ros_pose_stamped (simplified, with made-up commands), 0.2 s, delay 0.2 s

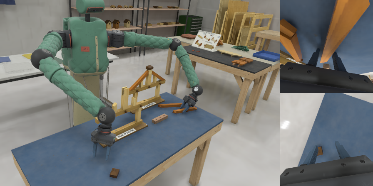R 1059 -143 884, 27 -20 -94, -60 -80 0, 56. L 610 669 757, 1 -58 -82, 100 1 0, 41. Base. Camera 1867 -349 1651, -81 39 -44, 40 91 8
right_pose: {position: {x: 1.0589, y: -0.1434, z: 0.8838}, orientation: {x: 0.936, y: -0.309, z: 0.162, w: 0.056}}
right_gripper: {position: 0.0565}
left_pose: {position: {x: 0.6099, y: 0.6685, z: 0.7573}, orientation: {x: 0.670, y: 0.678, z: -0.213, w: 0.215}}
left_gripper: {position: 0.0412}
base: {forward: 0.0000, left: 0.0000, turn_left: 0.000}

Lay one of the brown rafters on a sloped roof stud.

right_pose: {position: {x: 1.0588, y: -0.1435, z: 0.8839}, orientation: {x: 0.936, y: -0.309, z: 0.162, w: 0.056}}
left_pose: {position: {x: 0.6098, y: 0.6684, z: 0.7572}, orientation: {x: 0.671, y: 0.679, z: -0.210, w: 0.213}}
left_gripper: {position: 0.0044}
